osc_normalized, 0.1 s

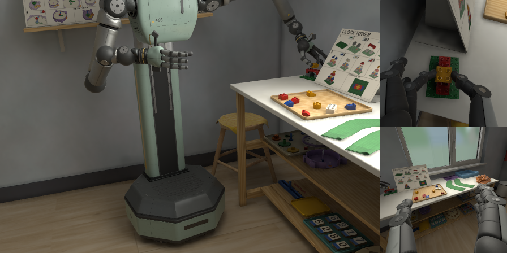R 490 -95 1020, 54 84 -7, 84 -54 -2, 126, tips 0 -75 145, 23 74 147, 0 74 147, -23 74 147. L 225 784 841, 64 2 -77, 0 -100 -3, 24, tips 0 22 144, 23 -78 145, 0 -20 146, -23 -78 145. Base. Camera 1791 -694 1253, -86 39 -34, 44 90 -7

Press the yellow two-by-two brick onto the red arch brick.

[0.000, 0.000, 0.000, 0.000, 0.000, 0.000, -1.00, 0.000, 0.000, 0.000, 0.000, 0.000, 0.000, 0.000, 0.000, 0.000, 0.000, 0.000, 0.000, 0.009, -0.003, -0.019, 0.004, -0.001, 0.007, 0.84, 0.000, 0.000, 0.000, 0.000, 0.000, 0.000, 0.000, 0.000, 0.000, 0.000, 0.000, 0.000, 0.000, 0.000, 0.000]
